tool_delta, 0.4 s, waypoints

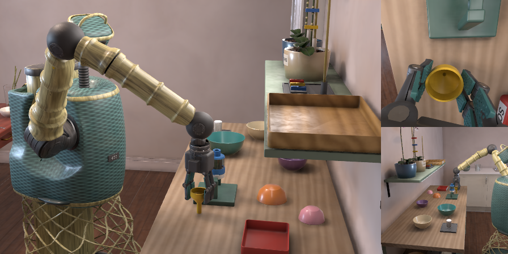R 30 688 1544, 0 100 1, 89 0 -45, 54. Camera 758, 0 29 96, 100 0 0

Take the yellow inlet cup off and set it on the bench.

R500499508500500500498
